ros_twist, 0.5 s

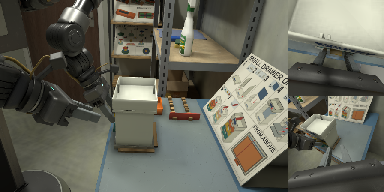R 633 -46 1064, 34 74 -59, 91 -41 0, 29. L 569 135 945, 45 23 -86, 45 -89 0, 56. Base. Camera 925 -363 1332, -39 80 -46, 89 46 4

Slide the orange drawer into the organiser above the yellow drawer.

right_twist: {linear: {x: 0.000, y: 0.000, z: 0.000}, angular: {x: 0.00, y: 0.00, z: 0.00}}
right_gripper: {position: 0.029}
left_twist: {linear: {x: -0.045, y: -0.011, z: 0.075}, angular: {x: 0.00, y: 0.00, z: -0.08}}
left_gripper: {position: 0.054}
cmd_vel: {linear: {x: 0.000, y: 0.000}, angular: {z: 0.000}}
